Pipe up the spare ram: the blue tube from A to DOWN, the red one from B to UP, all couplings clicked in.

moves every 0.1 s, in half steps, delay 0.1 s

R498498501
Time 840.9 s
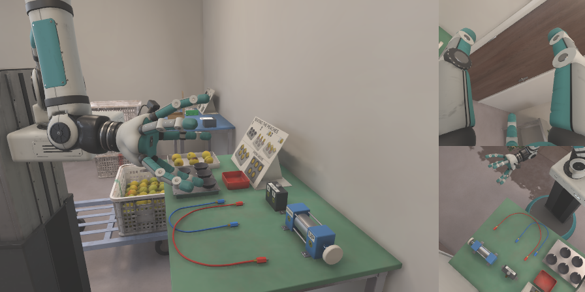C518 R491540368599507487488492401158t500410647i585472647m553573647r447573647l415472647e410440405

B500503500
B500512500
B500525500
R499498508 B500537500
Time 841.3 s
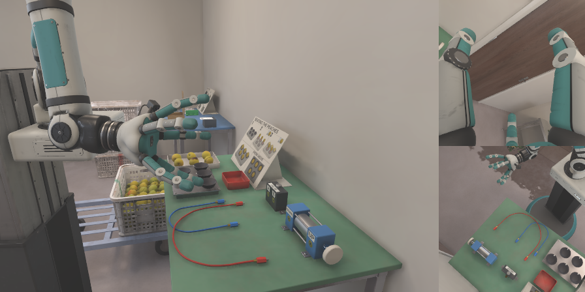C518 R491540372599507488488493401158t500410647i585472647m553573647r447573647l415472647e410440411

B500547500
B500554499
B500559499
B500561500
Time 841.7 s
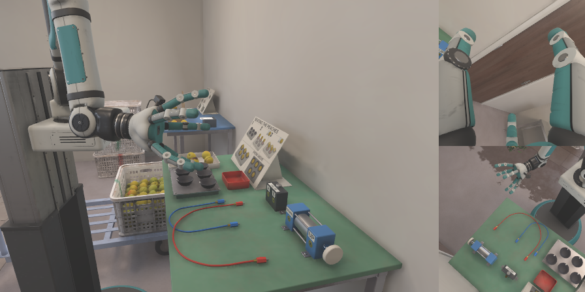C518 R490540396599507487488492401158t500410647i585472647m553573647r447573647l415472647e408440433

B500561500
B500557500
B500551500
B500543500
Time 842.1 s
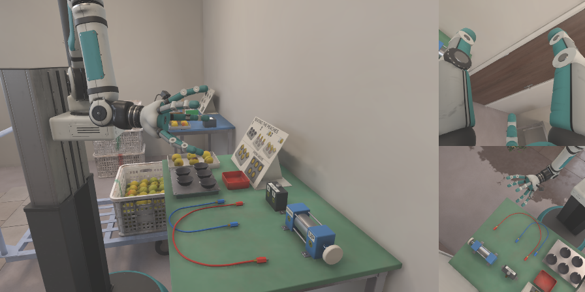C518 R488540421599507487488492401158t500410647i585472647m553573647r447573647l415472647e407440458

B500532499
B500520500
B500509500
hold
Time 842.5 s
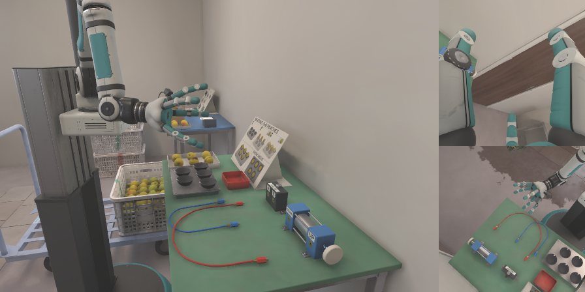C518 R488540431599507487488492401158t500410647i585472647m553573647r447573647l415472647e407440467

hold
hold
hold
hold
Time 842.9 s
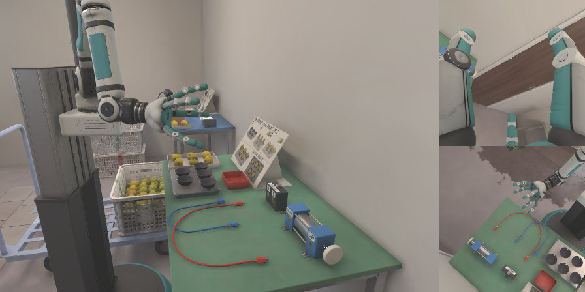C518 R488540430599507487488492401158t500410647i585472647m553573647r447573647l415472647e406440467

Ri505499498l495499498
Ri513496493l487496493
Ri519494489l481494489
Ri518494489l482494489
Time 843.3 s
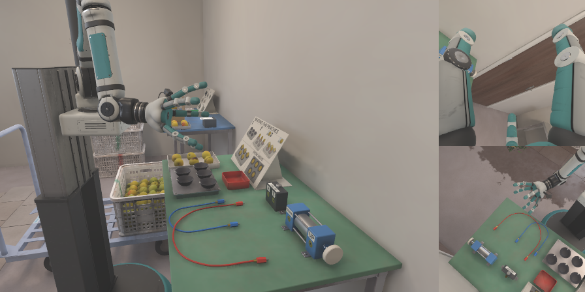C518 R488540430599507487488492401158t500410647i597469641m553573647r447573647l403469641e406440467

Ri512496491l488496491
Ri509497492l491497492
hold
Ri504499497l496499497
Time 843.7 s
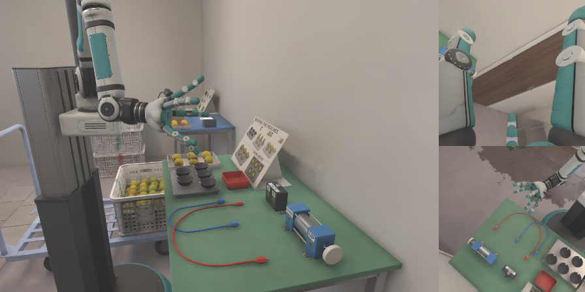C518 R488540430599507487488492401158t500410647i608465634m553573647r447573647l392465634e406440467

R501502502501500502500t500502500i505498495m499499500r501499500l495498495
R508514507511498504500t500505500m497496500r503496500
R515528513522496509500t500508500m495493500r505493500
R525546519534492515500t500510500m494492500r506492500
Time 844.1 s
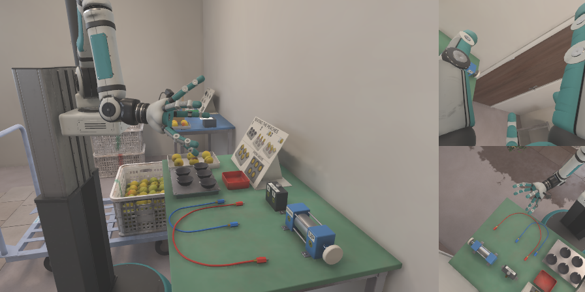C518 R489544431599511489489500401153t500415647i612463630m550568647r451568647l388463630e408441467

R529558525540492520500t500510500m494492500r506492500
R531568531545494523500t500508500m494492500r506492500
R530570533548496526500t500506500m494491500r506491500
R528572534546498530500t500505500m494491500r506491500
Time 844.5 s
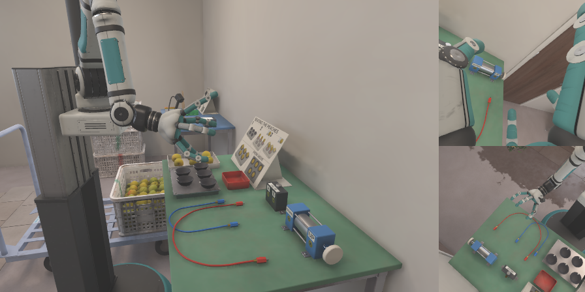C518 R496558438596529501491531405128t500427647i613463629m542558647r458558647l387463629e414444464

R524572535544500532500t500506500m494491500r506491500
R518574534543504533500t500507500m494491500r506491500
R517576532542506536500t500508500m493491500r507491500
R514576532541510537500t500508500m493491500r507491500
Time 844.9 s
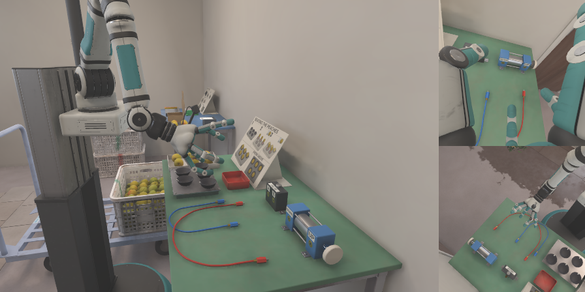C518 R501576446586550512478557420105t500435647i613463629m534547647r466547647l387463629e422449463

R511576532536514538500t500508500m493491500r507491500
R510578530533518540500t500508500m493491500r507491500
R507580530530520540500t500508500m493491500r507491500
R505580526526524541500t500509500m493490500r507490500
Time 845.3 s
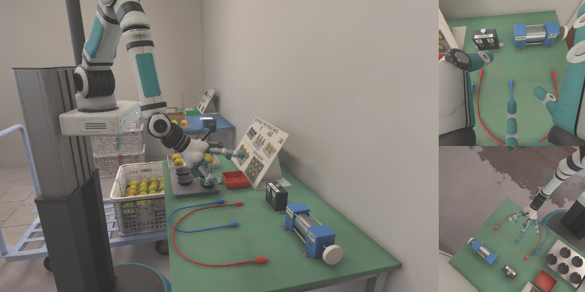C518 R503594452570569518451564441080t500446647i613463629m526536647r474536647l387463629e432455462

R505582524522528541500t500510500m493490500r507490500
R506584521519532541500t500510500m493490500r507490500
R507586520515534539500t500511499m496495499r504495499
R508582517508532534500t500511499m496495499r504495499
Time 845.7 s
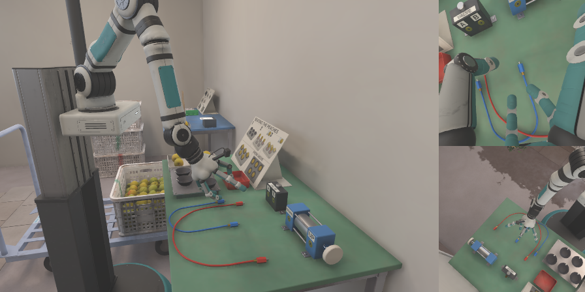C518 R504613457550585515422552464054t500458647i613463629m518526647r482526647l387463629e444464464

R508574514505528526500t500511500m497496500r503496500
R510554510501516514500t500511500m498497500r502497500
R509534506t500502499i499500501m498497499r502497499l501500501
R502514503500500500500t500506497i497501503m495494497r505494497l503501503
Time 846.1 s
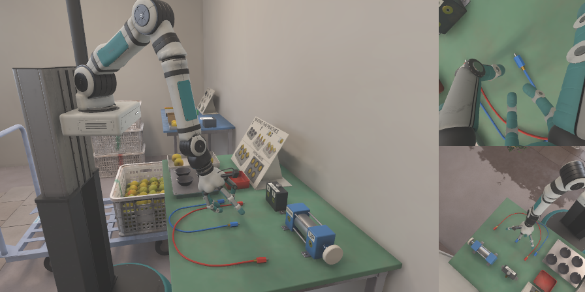C518 R506626459541591511413542476040t500470647i613463629m516522647r484522647l387463629e451471466

R500502500t500502500i501500500m501500500r499500500l499500500
Rt500503499i500501500m499498499r501498499l500501500
Rt500507498i496501503m497495498r503495498l504501503
Rt500513494i494502505m493490495r507490495l506502505
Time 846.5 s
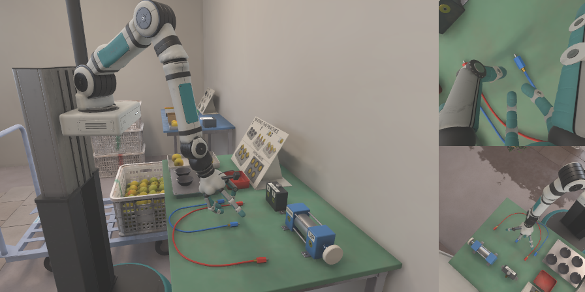C518 R507627459541591511413542476031t500475644i609465633m514518645r486518645l391465633e453473466

Rt500512495i495502504l505501504
Rt500494504i507498493m505507503r495507503l493498493
R496496501t500489506i508497493m507510505r493510505l493498494
Ri508497493
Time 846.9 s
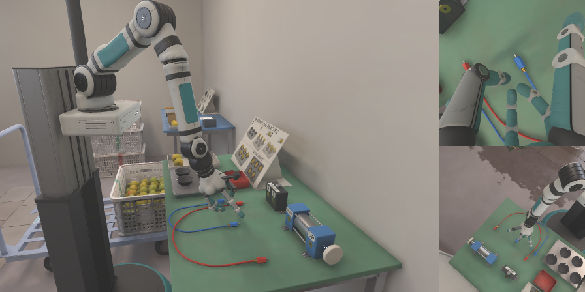C518 R506627459541591511413542476030t500476645i606466635m513518645r487518645l394466635e452473466

R497498500i504498496
hold
Rl497499497
R505506496500502500500
R517518492500504500500
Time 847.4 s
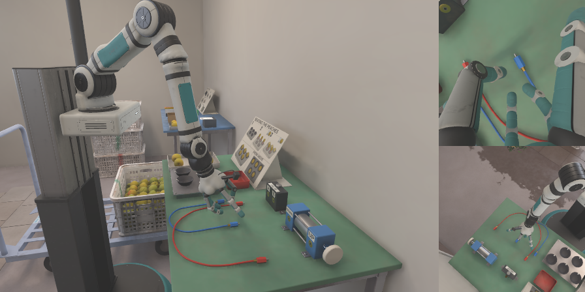C518 R507627459541591511413542476038t500473646i606465635m516522647r484522647l394466635e453474466

R526528488500504500500
R531532484498504501500
R523532487498504501500t500501499i507498494m499499499r501499499l493498494
R511530494t500507497i505499495m496495497r504495497l495498495
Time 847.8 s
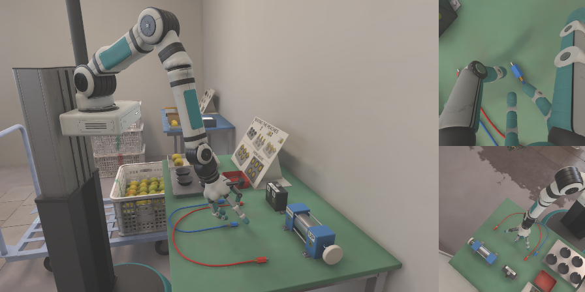C518 R512633456540591509412541479038t500473646i606465635m516522647r484522647l394466635e457481465

R502528499t500503500i506498494m498498500r502498500l494498494
R497530500t500501500i503499497m499499500r501499500l497499497
R497528500t500505498i497501502m497496498r503496498l503501502
R497526500t500500501i501500499m500499501r500499501l499499499
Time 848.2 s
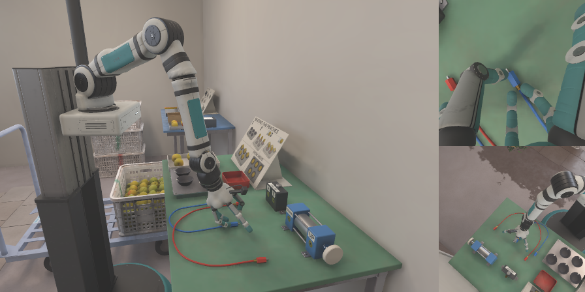C518 R513640456540591509411541479031t500477645i612463630m514519646r486519646l388464630e459487464

R498518501t500501500i501500499m500499500r500499500l499500499
Rt500507497i498501502m496495497r504495497l502501502
R498504501t500515492i496501504m493491495r507491495l506502505
Rt500516491i494502505m492491494r508491494
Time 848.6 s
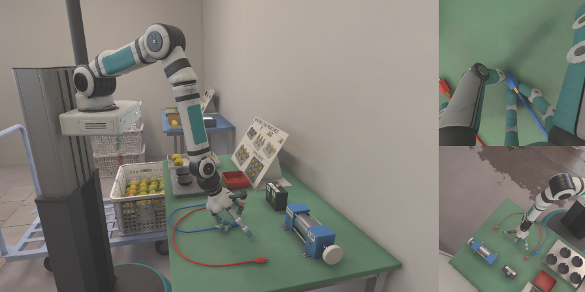C518 R513643455541591509411542479021t500481644i610464631m511514643r489514643l390464631e460489463

Ri494502505l506502505
Ri494502505l506502505
Ri494502504l506502504
Ri494502504l506502504
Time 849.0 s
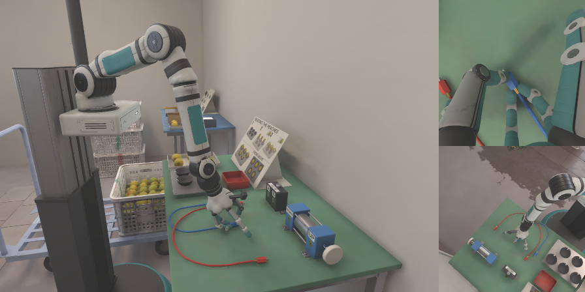C518 R513643455541591509412542479019t500482644i603466637m511513643r489513643l397467638e460489463

Ri494502504l507502504
R497500502501500502500i493502504l507502504
Ri493502504l507502504
R497498500l506502503
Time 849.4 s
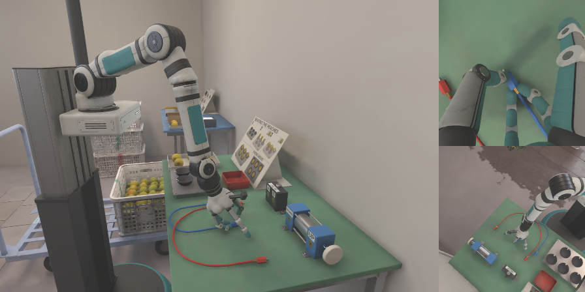C518 R513643456540591510411541479019t500482644i595469642m511513643r489513643l405469642e460489463

R497486500i496502502
R498466501
R498452501
R496456501
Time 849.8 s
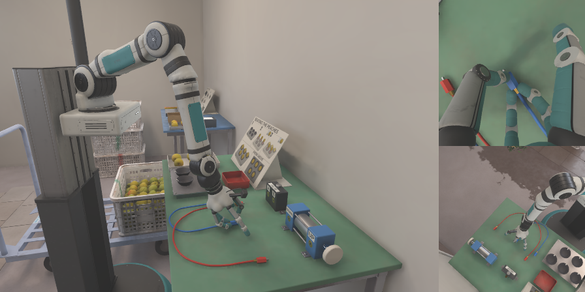C518 R513639456540591510411541479018t500483643i591471645m510513643r490513643l410471645e458484464

R496470501
R498486501
hold
hold
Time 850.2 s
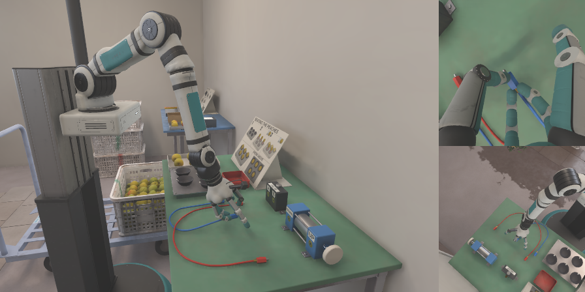C518 R513634456540591510411541479018t500483644i590471645m510513643r490513643l410471645e457481465

R498510501
R497522500
R497530500
R499532498
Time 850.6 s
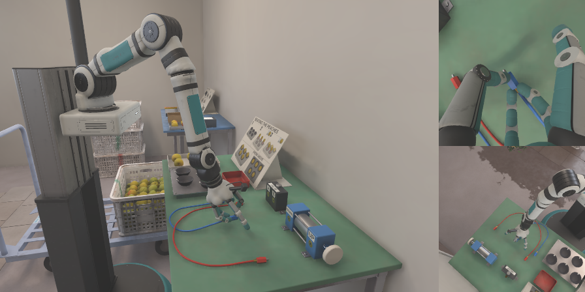C518 R513637456540591510411541479018t500483644i590471645m510513643r490513643l410471645e458484464

R500526500
R498518501i499500500
R498508501t500508496i505498497m496496498r504496498l495498497
Rt500498500i515495491m502503501r498503501l485495491
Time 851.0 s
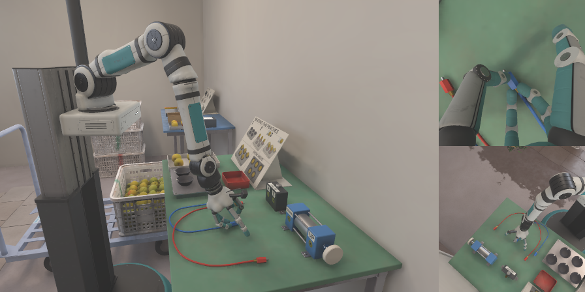C518 R513642456540591510411541479018t500482644i590471645m510513643r490513643l410471645e460488463

Rt500492503i517494489m505508504r494508504l483495489
Rt500490503m506510504r494509504l487496491
Ri510497492m505508503r495508503l490497492
Rt500497501i507498494
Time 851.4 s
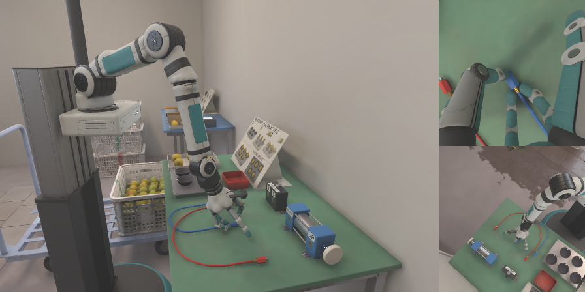C518 R513642456540591510411541479031t500474646i606465634m513518645r486518645l393465634e460488463

Rm504506502r497506502l495498496
Rr497506502
Rm504506502r496506502
Rm504506503r496506503
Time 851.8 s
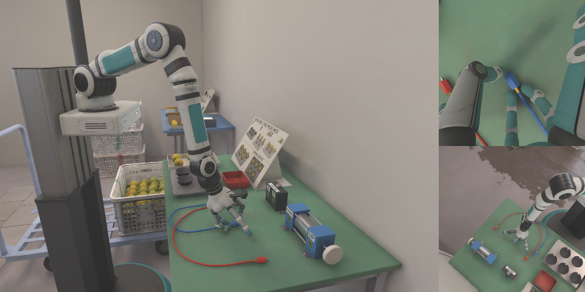C518 R513642456540591510411541479035t500473647i612464629m515520645r485520645l387463629e460488463

R496496501m504506503r496506503
R496490501m504507503r496507503
R494480499
R494468499
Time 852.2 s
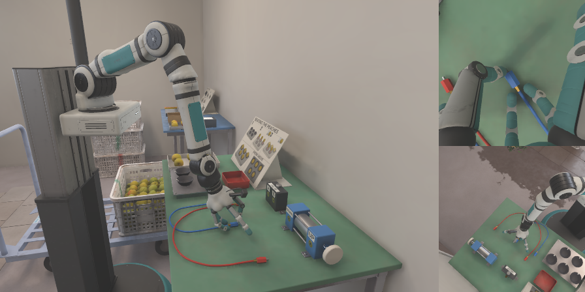C518 R513640456540591510411541479044t500473647i612464629m518526648r482526648l387463629e459486464

R488460497m499498499r501498499
R478462497m498496499r502496499
R479470496500500497500r503496499
R485480497m498497499
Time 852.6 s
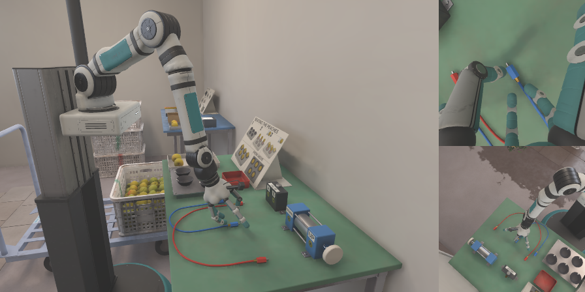C518 R510632455541591510412542479041t500472647i612464629m517523647r483523647l387463629e455479464

R492490499
hold
hold
R508508504
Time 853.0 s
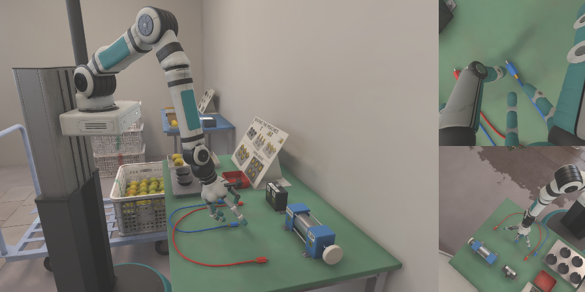C518 R509631455541591510412542479039t500472647i612464629m516522647r484522647l387463629e454478464

R519516505500500503500t500502500m499499500r501498500
R519524505t500505498i500500501m498498499r502497498l501500501
R514530505t500502499i501500500m499499500r501498499
R507532502t500502500
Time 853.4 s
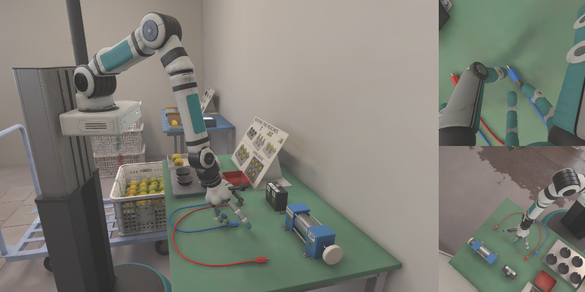C518 R513637456540591510411541479033t500476646i613463629m515521646r486520646l387463629e458483464

R500530500t500505498i497501503m497496498r503496498l501501501
R497526500t500500501i499500500m500499500r500500501l500500499
R497522500t500499500m500499500l499500499
R498512501t500505497i500500499m497496498r502497498l501500501
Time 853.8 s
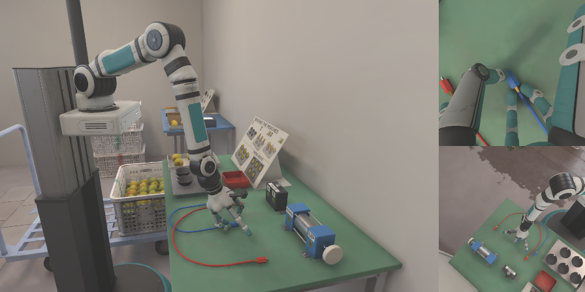C518 R513642456540591510411541479028t500477646i610465632m513517645r487517645l388464630e460488463

R498506501t500514493i499500501m494492496r506493496l504502504
Ri496501503l506502505
Rt500515492i495501504m493491494r507491494l506502505
Ri495502504l506502505
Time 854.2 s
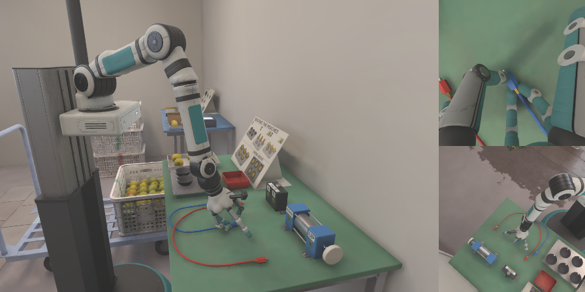C518 R513643456540591510411541479020t500482644i605466636m511514643r489514643l393465634e460489463

Ri494502504l506502505
Ri496501503r506492495l506502504
R497502500500500500500i496501503l506502504
Ri496501502l506502504
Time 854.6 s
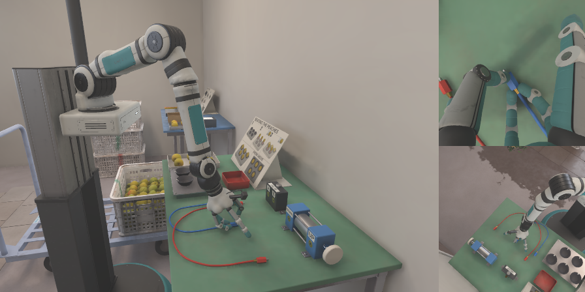C518 R513643456540591510411542479019t500482644i600467640m511514643r489514643l400468640e460489463

Ri499500500l506502504
R497500500i500500499m494491495
R497498500i497501502
R497486500i494502503
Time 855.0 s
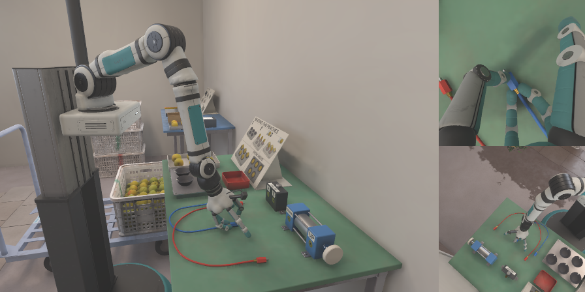C518 R513643456540591510411542479019t500482644i597468641m511514643r489514643l406469643e460489463

R497466500
R498454501
R497456502i496501502r506491495
R497470502
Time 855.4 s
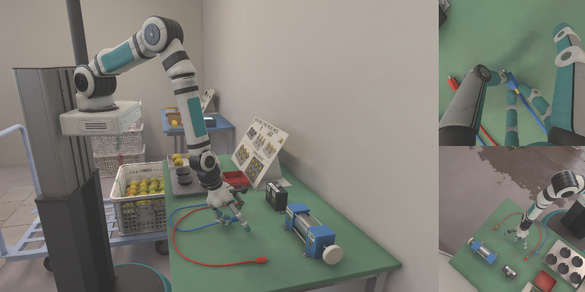C518 R513635456540591509411541479019t500482644i591470644m511514644r489514643l406470644e457482465

R498486501
hold
hold
R513482497500500497500
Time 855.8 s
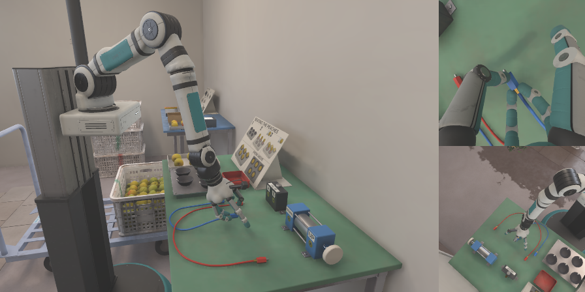C518 R513634456540591510411541479019t500482644i589471645m511514644r489514644l406470644e457481465

R531466494
R554464492501500494500
R573470490501498492500
R587482486503498490500
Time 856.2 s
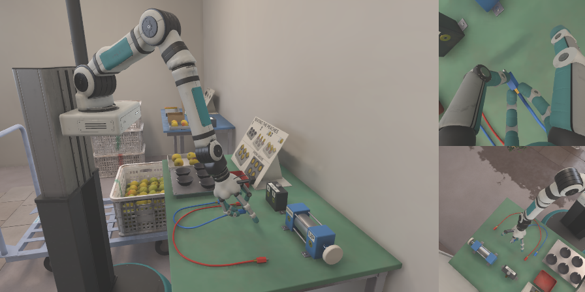C518 R524627454544589510413545479019t500482644i589471645m511514644r489514644l406470644e457479466

R593496484504500489500
R582518485503500490500
R566534490501500492500
R544534494500500493500
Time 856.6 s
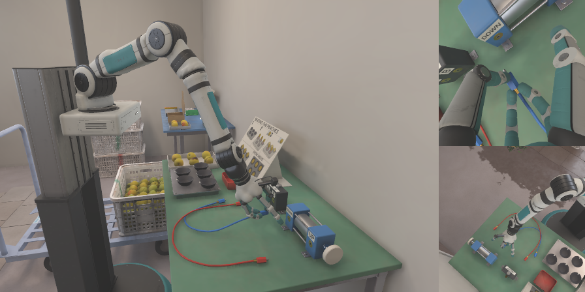C518 R543631451549586512416551480019t500482644i589471645m511514644r489514644l406470644e462490466

R525524496501500494500
R510510497
R502502499
hold
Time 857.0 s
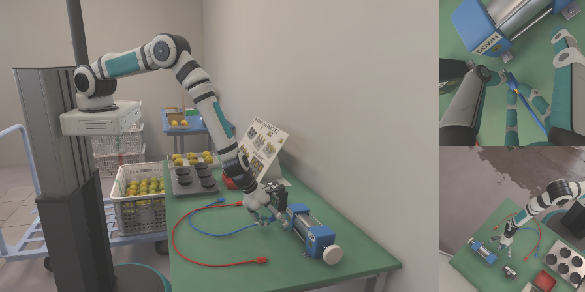C518 R546634451551585513417553480019t500482644i589471645m511514644r489514644l406470644e463495465

hold
hold
R514504502
R532508503499502498500
